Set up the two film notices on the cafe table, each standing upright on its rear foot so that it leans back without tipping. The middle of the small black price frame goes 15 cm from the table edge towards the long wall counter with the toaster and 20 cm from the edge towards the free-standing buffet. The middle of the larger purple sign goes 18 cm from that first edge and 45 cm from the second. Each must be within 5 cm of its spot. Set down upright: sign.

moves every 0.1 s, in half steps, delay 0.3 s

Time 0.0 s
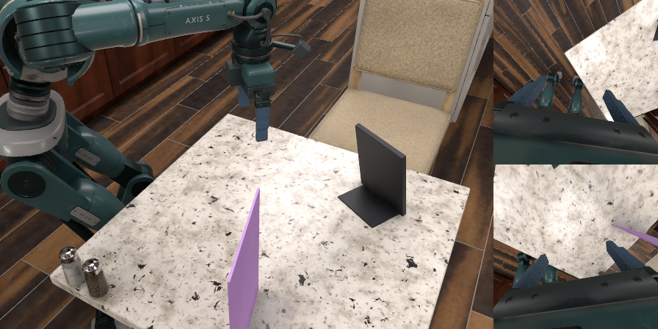C538 R502618435500600500526500403110e436558400 L488600536500600501526501403110e442558595

hold
R500494500 L500494500
R500480500e500482500 L500480500e500482500
R500464500e500464500 L500464500e500464500
R500454500e500456500 L500454500e500456500
R500452500e500456500 L500452500e499456498
R500454500e500456500 L500454500e499456498
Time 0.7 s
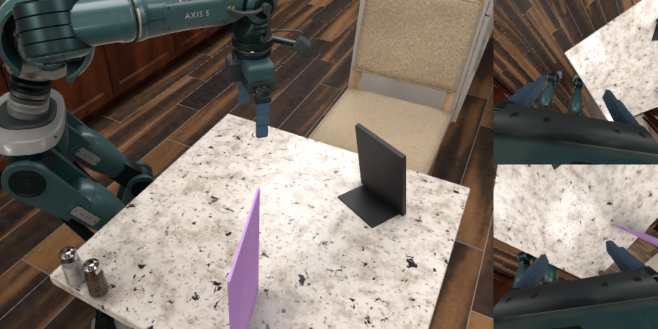C538 R502613435500600500526500403110e436554400 L488596536500600501526501403110e442554594

R500464500e500458500 L500464500e501460502
R500480500e502472499 L500480500e501472504
R500496500 L500496500
hold
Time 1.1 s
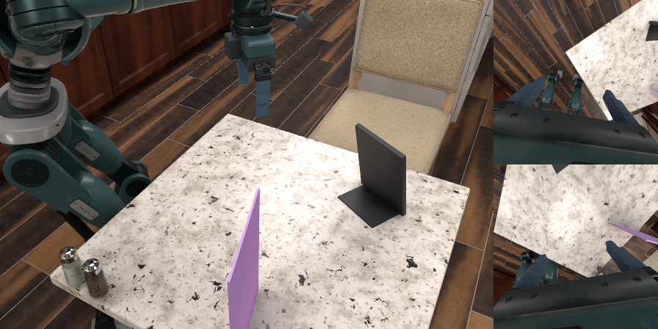C538 R502604435500600500526500403110e436546400 L488587536500600501526501403110e442546594

hold
hold
hold
hold
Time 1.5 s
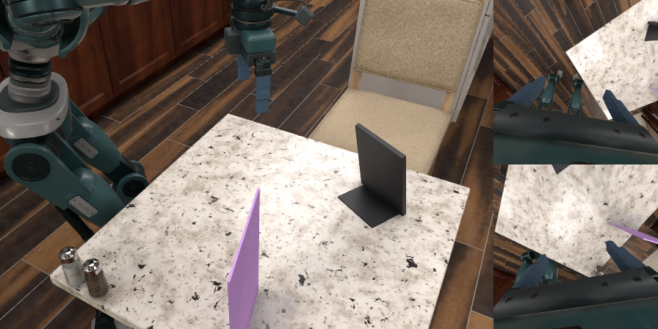C538 R502603435500600500526500403110e436543400 L488586536500600501526501403110e442543595

R500498494500502500500
R499498486499504498500
R497498477501508497500
R497498471501510497500
R497500465501512497500e481514486
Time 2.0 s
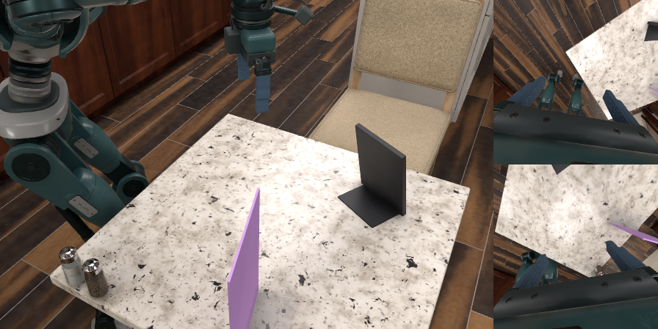C538 R502603434500600499525499403110e435544399 L488585536500600501526501403110e442543595

R494502459501514497500e479516485
R494504457503516497500e477528479
R492508458504516499500e478536478
R493514460504516499500e481540480
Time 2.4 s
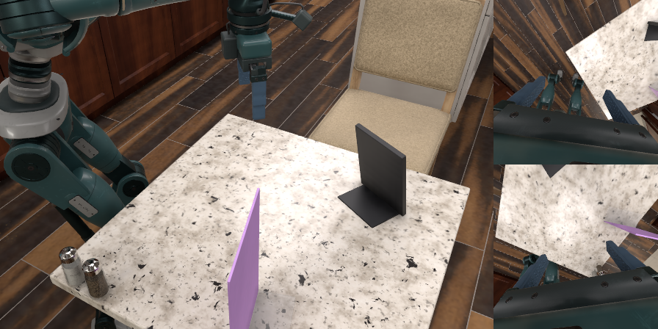C538 R501603427502600500517500401110e430547396 L488586536500600501526501403110e442543595

R494518464504516499500e484542483
R495522472504516500500e490550485
R499526481506514500500e495556487
R503528490506510500500e501556491
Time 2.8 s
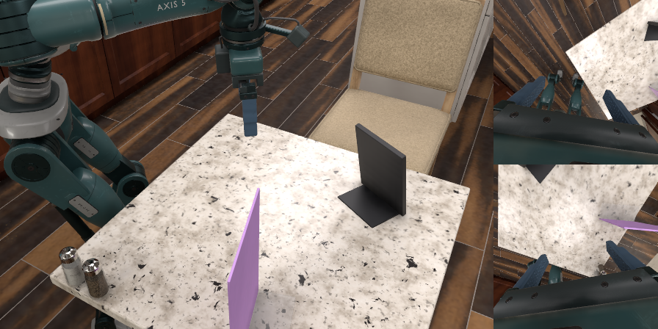C538 R500605418504600503504503400110e426557391 L488585536500600501526501403110e442543595

R506528500505508502500e509556496
R511528511503506503500e517556504
R516526519503504501500e525552507 Le498500501
R521520526e532546509
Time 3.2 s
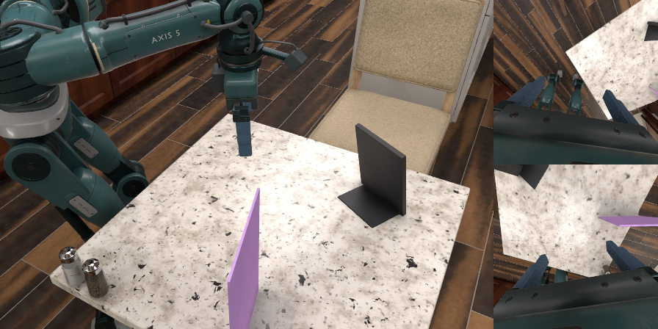C538 R500611415505600508495508400110e426569389 L488585536500600501526501403110e442543595

R525510535e538536515
R526508539499498498500e540530519
R529502540497496499500e540524520
R527496541497496497500e541516522
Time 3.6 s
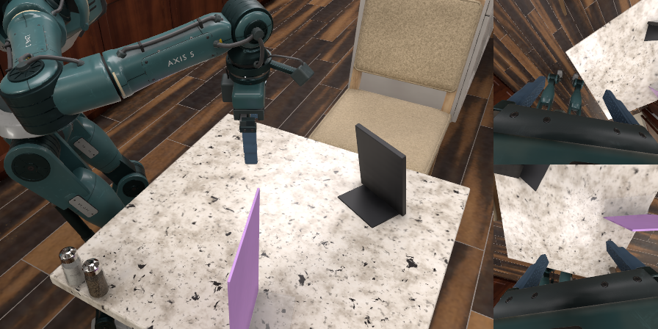C538 R504616420504599509493510401110e433579392 L488585536500600501526501403110e442543595

R526488539494496496500e539512523
R526486537494496496500e537508524
R524486533494496496500e532504522
R520486529494496496500e526498517
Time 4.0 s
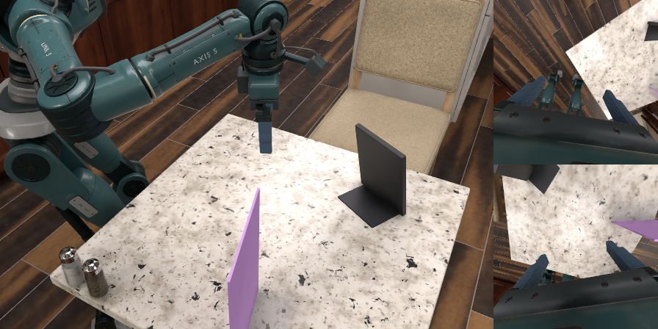C538 R510615429506600507495507400110e442583397 L488585536500600501526501403110e442543595

R513486523494496496500e520494513
R511488517e515498511
R510492513497498499500e509498507
R505496507e506496504
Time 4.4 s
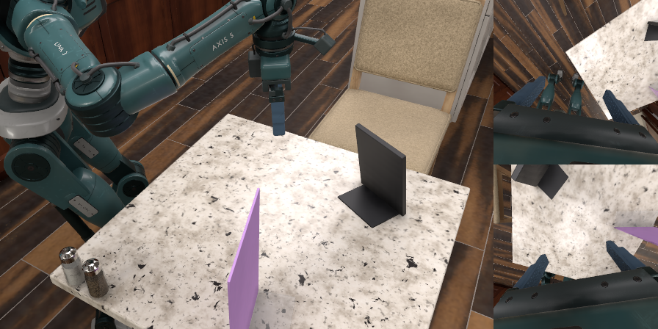C538 R515613435508600503498503400110e448583400 L488586536500600501526501403110e442543595

R501498502499500498500e500500500
hold
R500500500
hold
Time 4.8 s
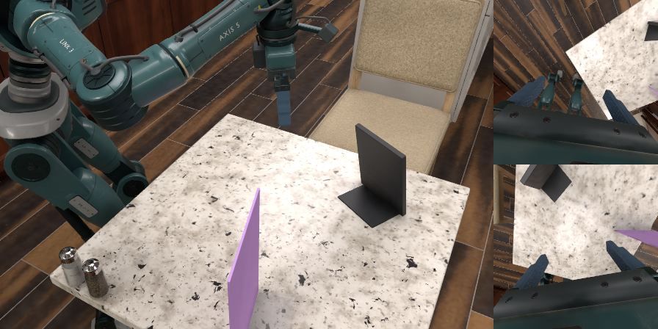C538 R517610438510600500500501400110e450583402 L488585536500600501526501403110e442543595

R503506501500502500460
R517526504500512496460
R532544509501522491460
R543548511501528487463
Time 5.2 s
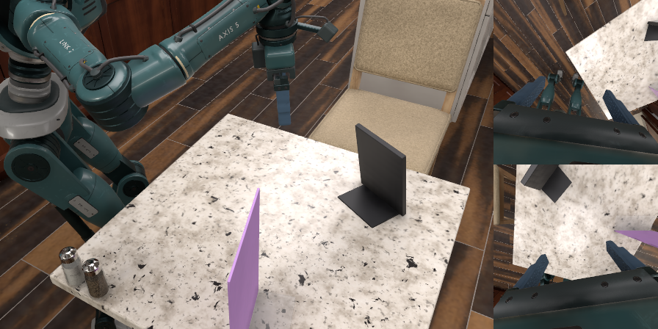C538 R517611438511599500499500400106e450583402 L488585536500600501526501403110e442543595

R548542513502532484500
R551530514502532484500
R553522513500532485500
R553516513500532485500
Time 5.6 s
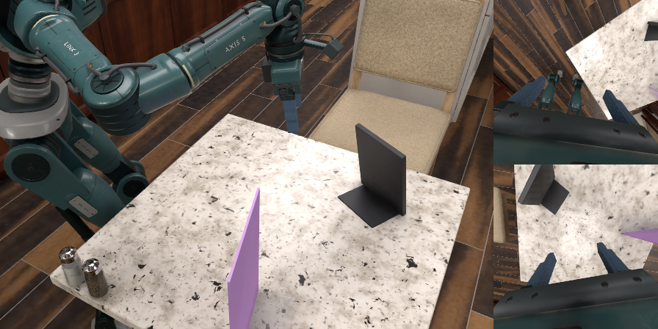C538 R525621440519598498479502402070e452587404 L488585536500600501526501403110e442543595

R553510513502532484500
R553506513502532484500
R552504512500532485500
R552504512500532485500
